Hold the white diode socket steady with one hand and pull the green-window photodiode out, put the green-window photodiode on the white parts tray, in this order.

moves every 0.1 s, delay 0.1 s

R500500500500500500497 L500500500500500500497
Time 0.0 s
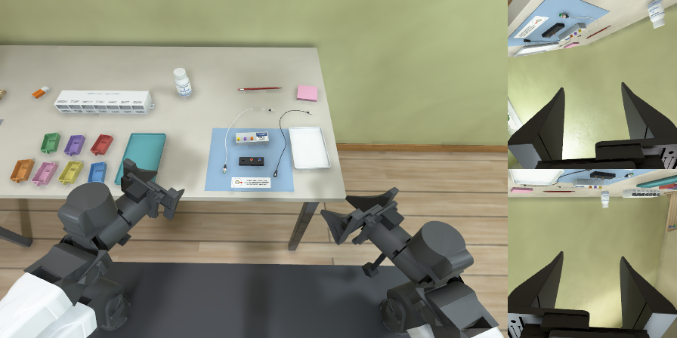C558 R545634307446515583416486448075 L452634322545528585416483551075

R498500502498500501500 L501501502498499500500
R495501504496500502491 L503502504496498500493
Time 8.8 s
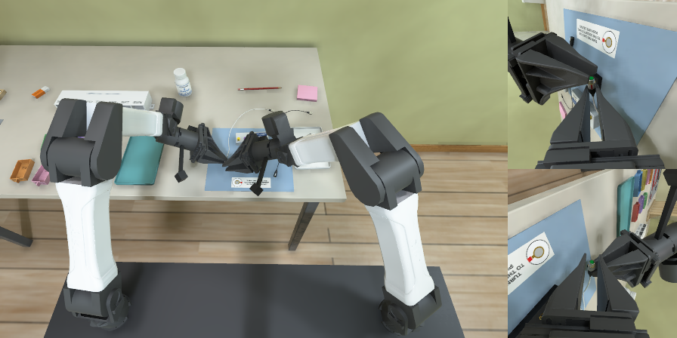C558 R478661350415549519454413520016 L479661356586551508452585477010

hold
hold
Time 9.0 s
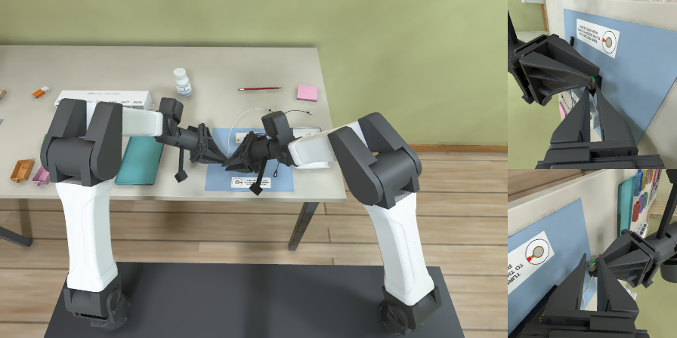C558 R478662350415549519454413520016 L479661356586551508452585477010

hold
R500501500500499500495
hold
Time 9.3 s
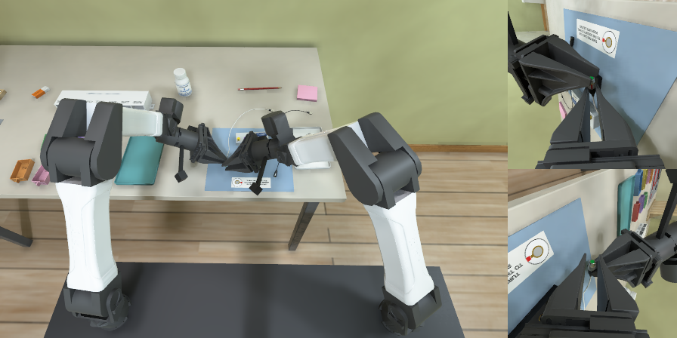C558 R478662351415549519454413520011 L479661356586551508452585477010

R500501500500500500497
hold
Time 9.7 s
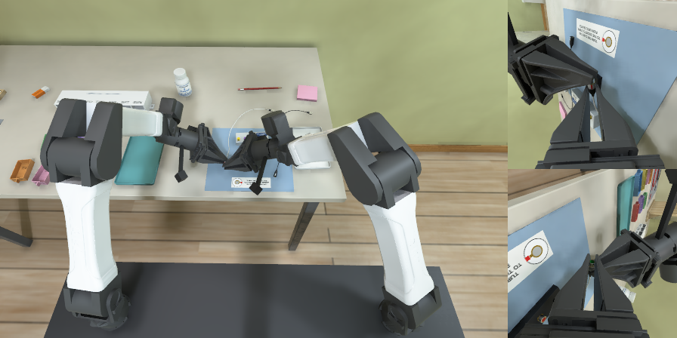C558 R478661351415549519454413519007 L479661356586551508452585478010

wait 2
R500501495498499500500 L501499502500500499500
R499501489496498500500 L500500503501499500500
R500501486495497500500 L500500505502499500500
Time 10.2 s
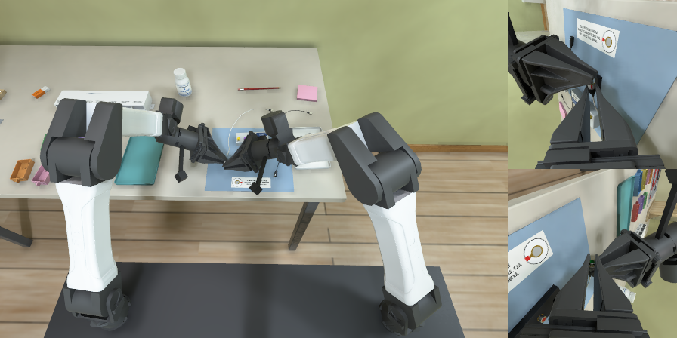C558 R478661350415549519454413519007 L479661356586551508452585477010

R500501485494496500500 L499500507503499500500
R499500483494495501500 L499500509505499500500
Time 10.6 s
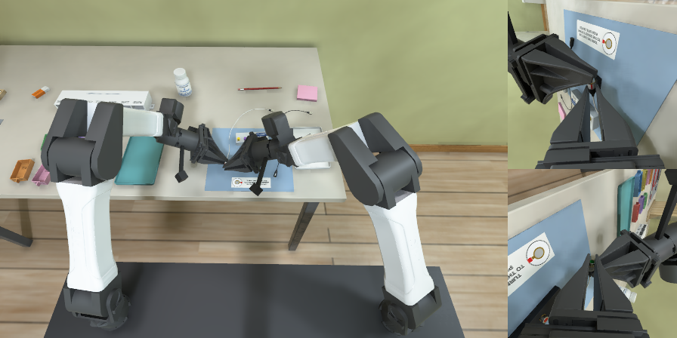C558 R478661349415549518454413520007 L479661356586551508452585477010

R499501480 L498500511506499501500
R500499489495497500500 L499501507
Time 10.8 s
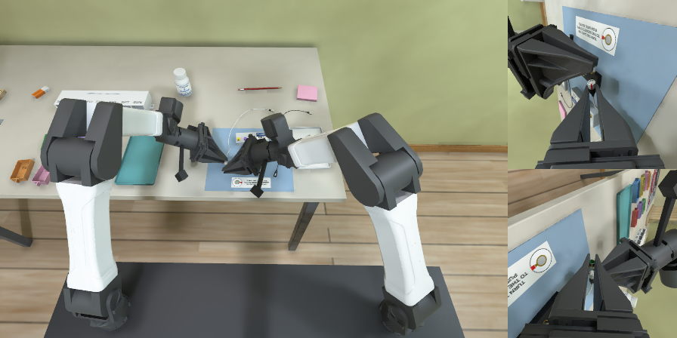C558 R477661345414549513454414522007 L479661358585551509452585478010

hold
hold
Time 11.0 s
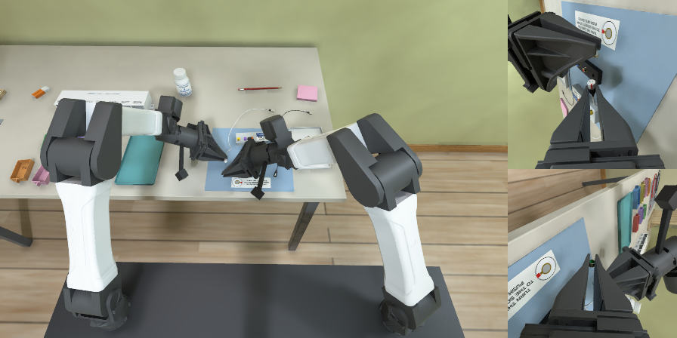C558 R477662343414550511454415524007 L479661359585551511451585480010

hold
R505494501499500499500 L500502502502500503500
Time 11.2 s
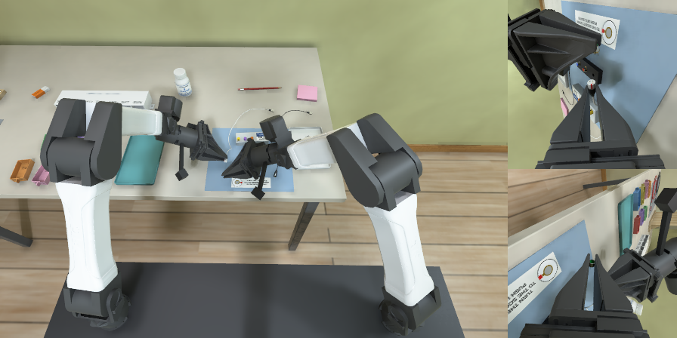C558 R477662343414550510453415524007 L479661359585551511451585480010

R513489505499502498500 L500503501503500506500
R526482512500504495500 L500505500503500511500
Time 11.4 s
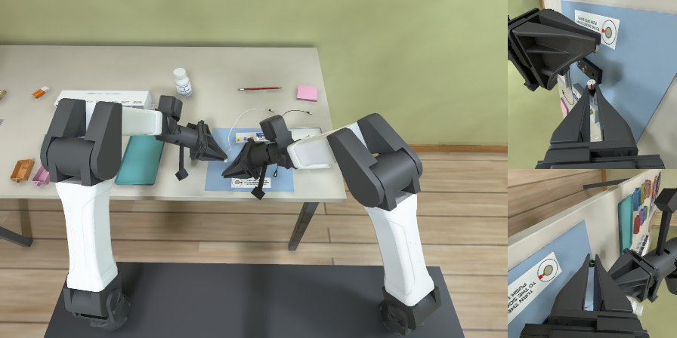C558 R478661343414550510453415525007 L479661359585552511451585481010

R539478519500506493500 L501505498504501515500
R550482525500508490500 L501506496504502519500
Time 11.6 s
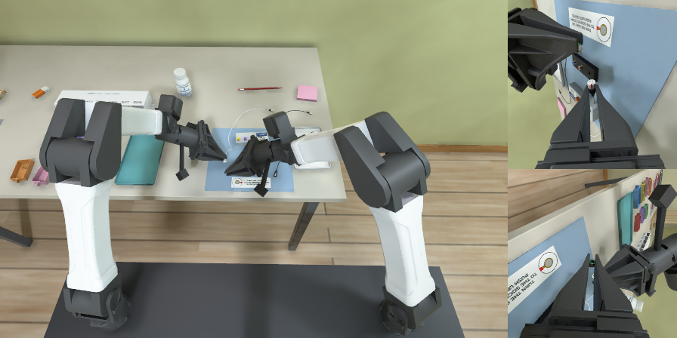C558 R484657346416553512451417527007 L479663359580558512444581482010

R554489527500508490500 L500506496504503520500
R557495529500508489500 L501506496504503520500
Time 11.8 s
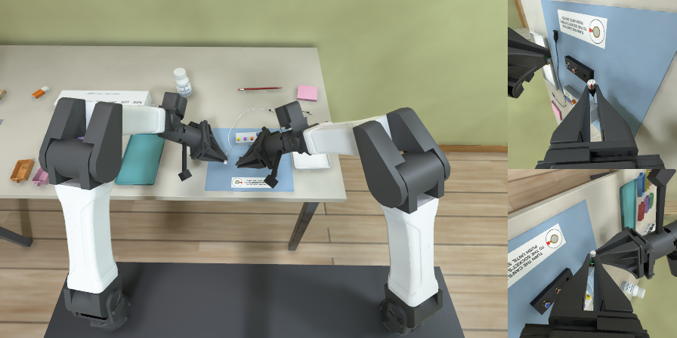C558 R493654351421559516447420530007 L479664358573567513434574485010

R558498530501509489500 L501506497505502520500
R559501530501509489500 L500506497505502520500
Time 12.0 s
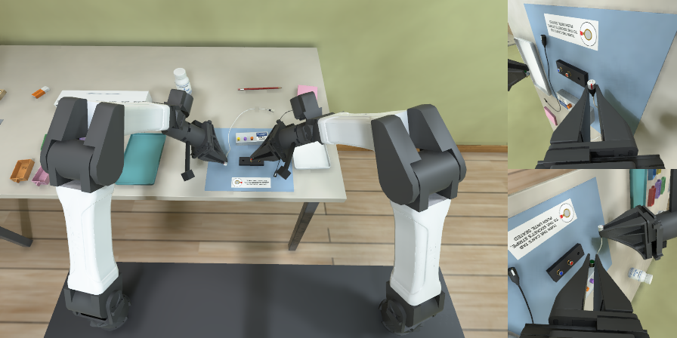C558 R501654355424562519445423532007 L479665358567574513428568487010

R559503529500509489500 L500507497505502520500
R559506529500509489500 L499507498504503521500
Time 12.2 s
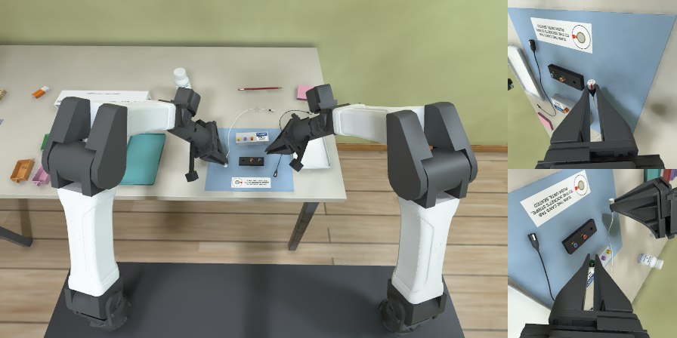C558 R515654362431568525441428536007 L480666357554582515418556491010

R558511528500509489500 L499507498504503521500
R556519526500508489500 L498507499504503521500
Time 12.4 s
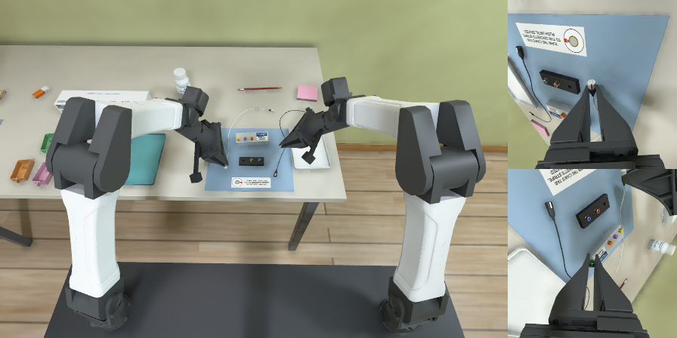C558 R525655367438573529438432539007 L480668357544588517411545494010

R551525523499508490500 L497509498504502520500
R538524517499506492500 L497509499504502520500
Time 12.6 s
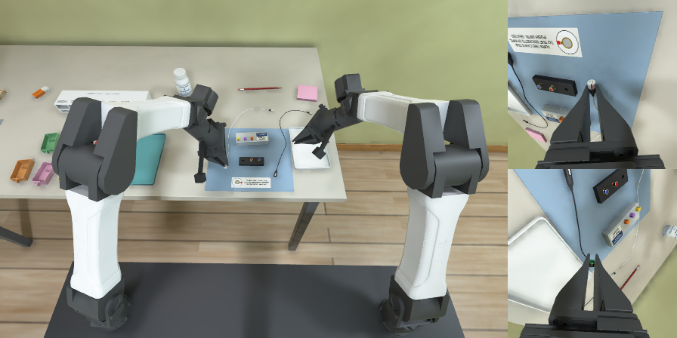C558 R535658372444577532436436542007 L479669357532593519406533496010

R525519511500504494500 L497509499504502520500
R513512505500502497500 L497509500503502518500
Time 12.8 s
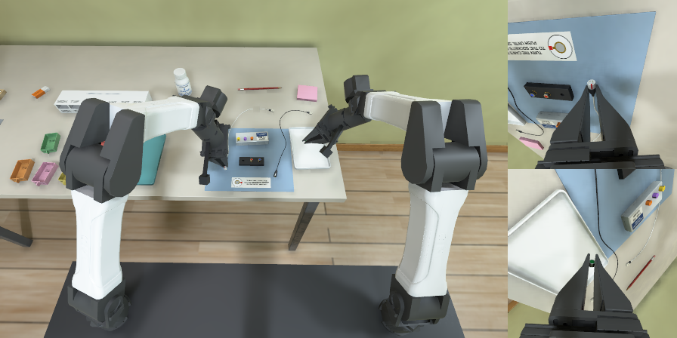C558 R542663375449579534435439545007 L479670357520596521402521498010

L498509499502502514500
L499507499501502509500
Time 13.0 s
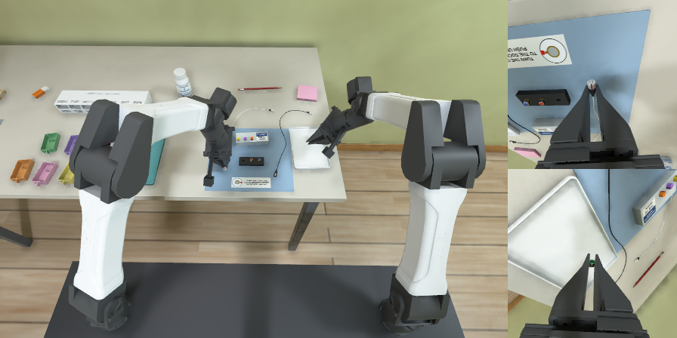C558 R544664375451580534435440546007 L479672357512597523401513499010

L499506499
hold
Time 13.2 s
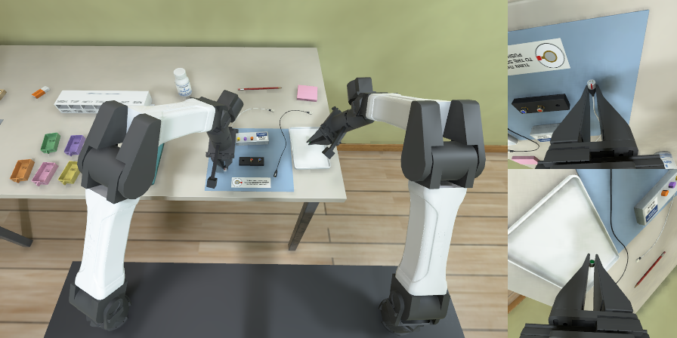C558 R544664376451580534435440546007 L479673357506597524400506500010

hold
hold
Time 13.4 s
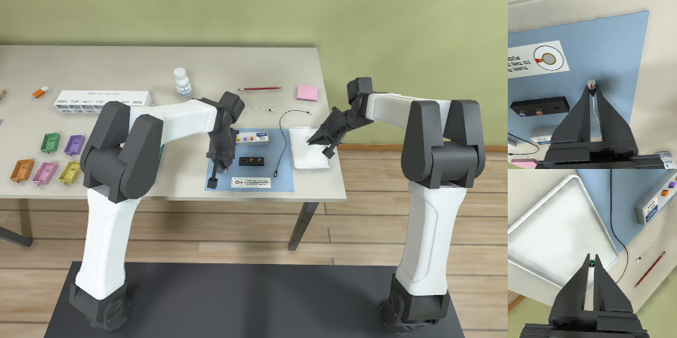C558 R544664376451580534435440546007 L479674356505597524400506500010

R501507501 L499501500500500501515
R501513500
R500518500501500499500
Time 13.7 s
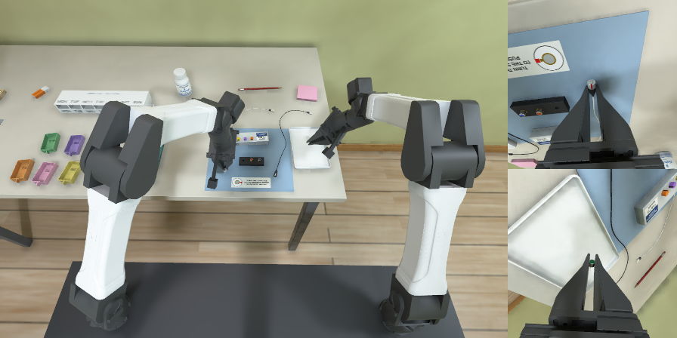C558 R544666376451580534435440546007 L479674356505597524400505500024

R501519500
R501516500
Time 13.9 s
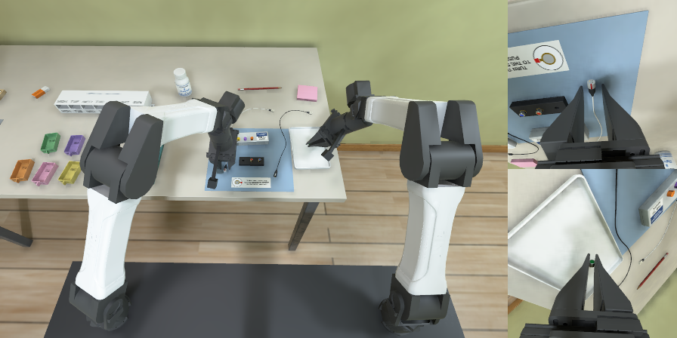C558 R544669375451580535435440546007 L479674356505597524400505500025

R500511500
hold
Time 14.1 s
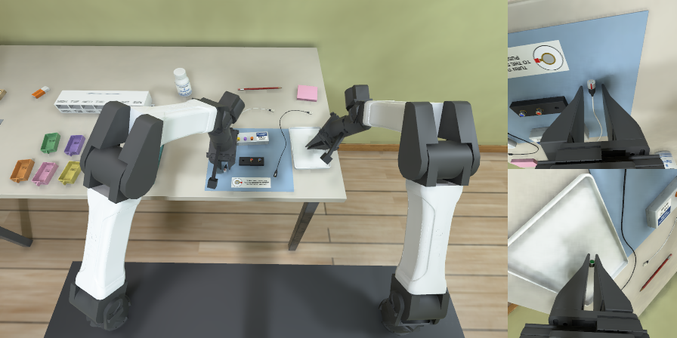C558 R544671375451580535435440546007 L479674356505597524400505500025

hold
R501503500500500499500
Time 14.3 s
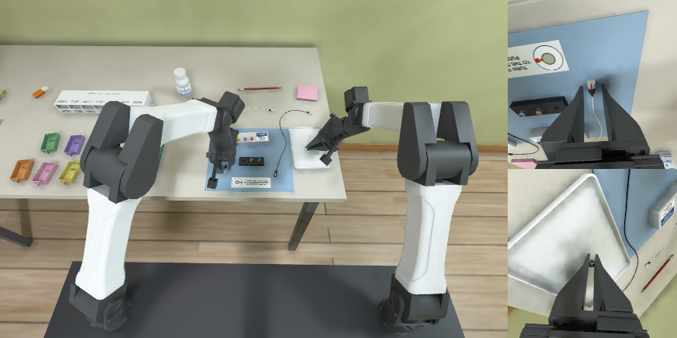C558 R544672375451580535435440546007 L479674356505597524400505500025

hold
R501502500500500499507
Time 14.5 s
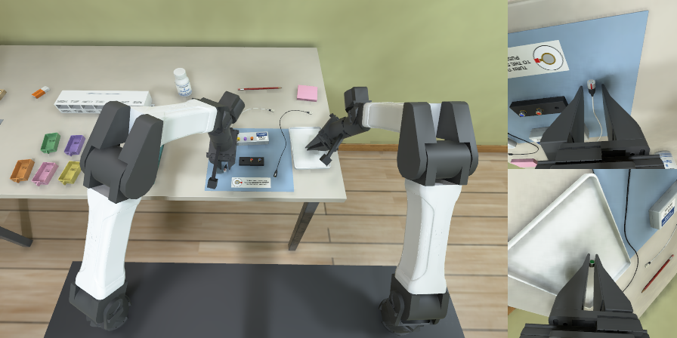C558 R544672375451580535435440546007 L479674356505597524400505500025

hold
hold
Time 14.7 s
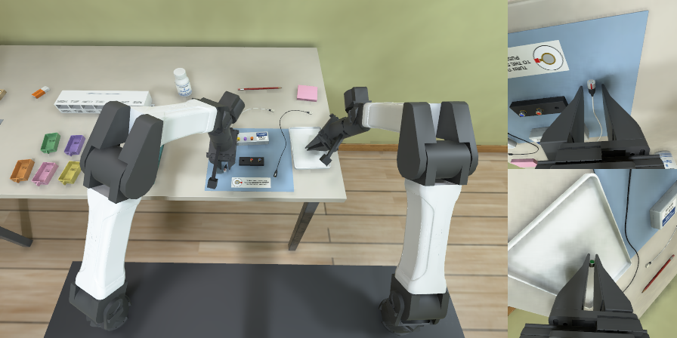C558 R544672375451580535435440546008 L479674356505597524400505500025

hold
hold
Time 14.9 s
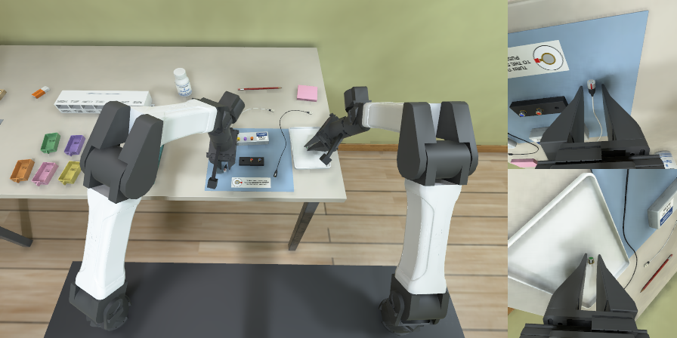C558 R544672376450579535435439546014 L479674356505597524400505500025

R502502499 L499495500500500500500
R503499498 L499487500502500500500
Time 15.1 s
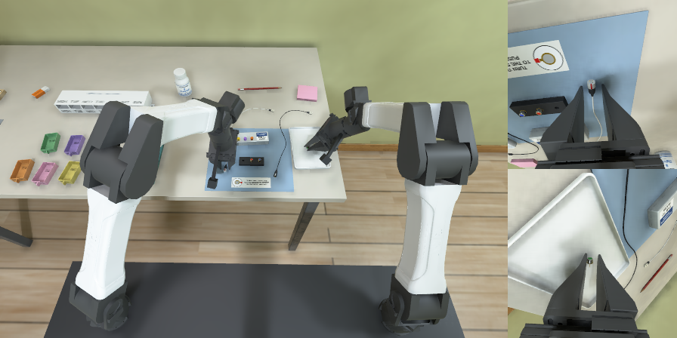C558 R544672376450579535435439546014 L479674356505597524400505500025

R504494497 L499477499507500497500
R506486495500500498505 L497469497512500494500
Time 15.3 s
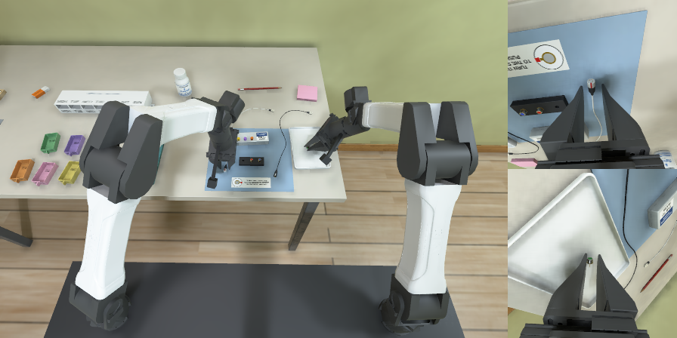C558 R544671376451579535435439546014 L479672356506597524400506500025

R510477493 L496466493516500492500
R515469491500500499513 L494466489518500491500
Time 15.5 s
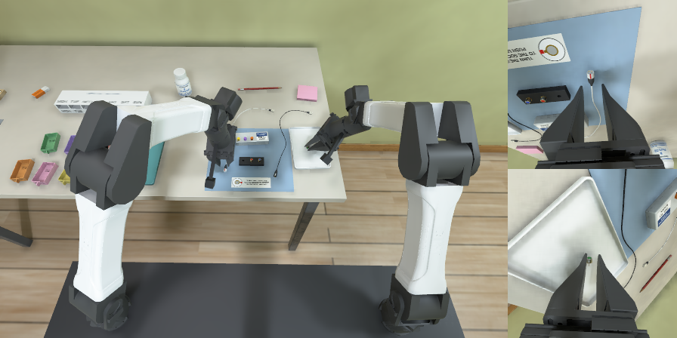C558 R545668375451580535435440546019 L478665356510594533401510501025

R518463488 L493469486518500491500
R519459486500500499503 L492471484517500491500
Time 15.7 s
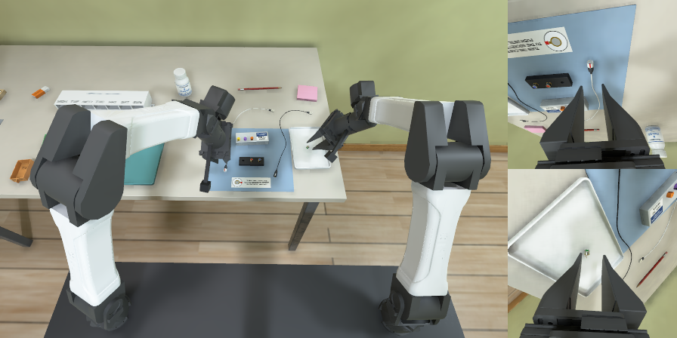C558 R547664374451580535434440546027 L477660354514590541401515502025

R516464488 L493478487514500493500
R511474492 L495485491510501495500
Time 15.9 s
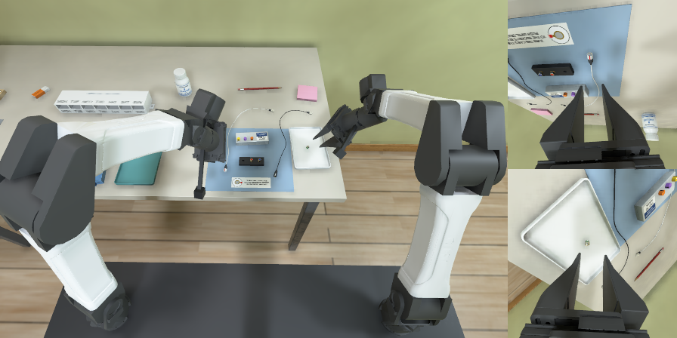C558 R550657371452581535434441546030 L476655351519584551402520503025

R506486495 L497492496
hold
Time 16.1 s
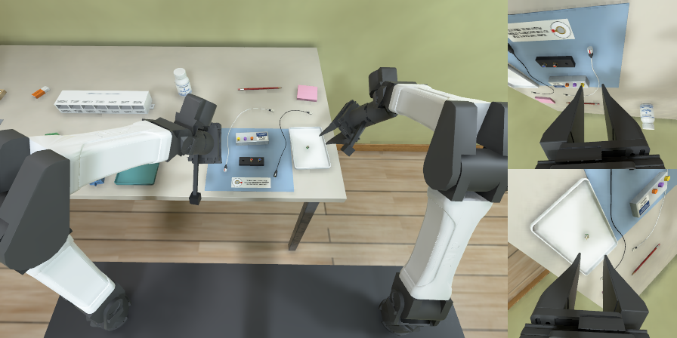C558 R553651369453581535434441546030 L474652349522579557403523506025

L501498500501500499500
R499498500500499501500
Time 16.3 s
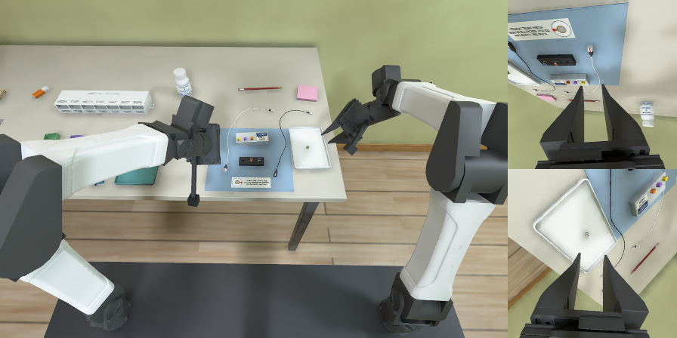C558 R554651369453581535434441546030 L474651349523579557403524506025

hold
hold
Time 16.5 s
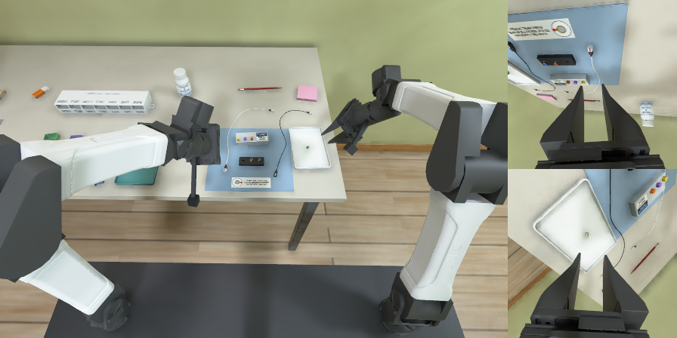C558 R554650369453581535434441546030 L474651349523579558403524506025

hold
hold
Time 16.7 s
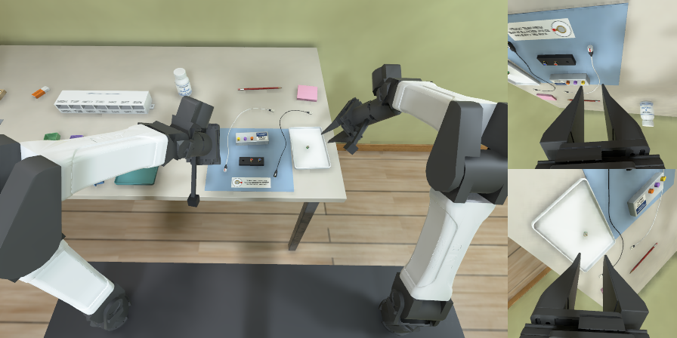C558 R554650369452581535434441546030 L474651349523579557403524506025

hold
hold
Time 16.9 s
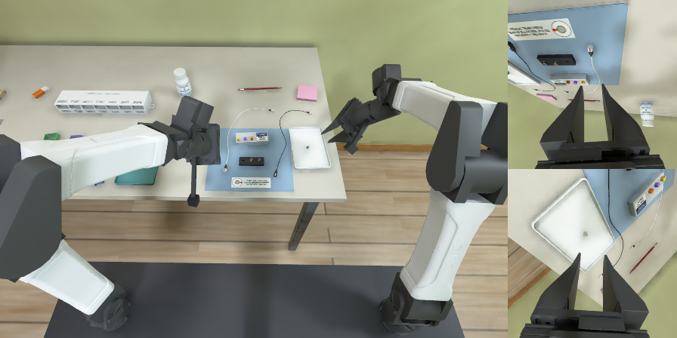C558 R554650369452581535434441546030 L474651349523579557403524506025

hold
hold
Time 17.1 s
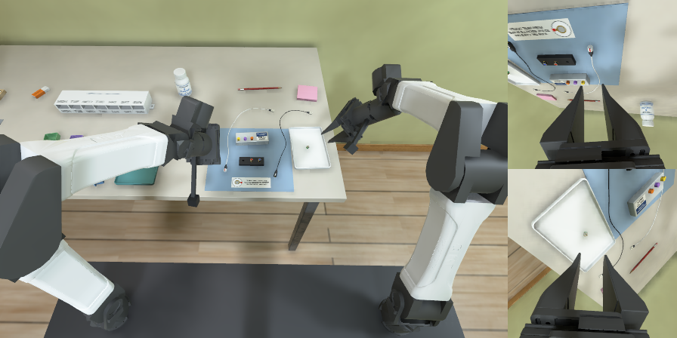C558 R554650369452581535434441546030 L474651349523579557403524506025

hold
hold
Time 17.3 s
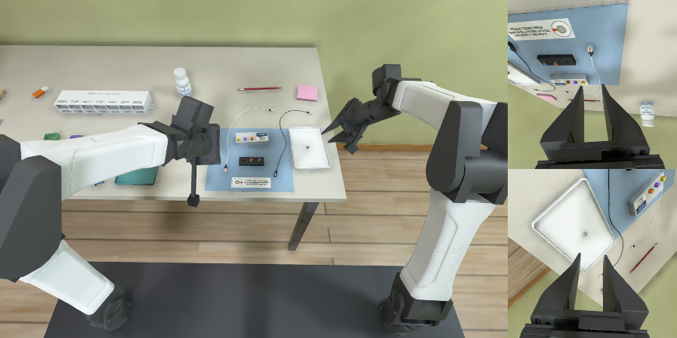C558 R554650369452581535434441546030 L474651349523579557403524506025

done
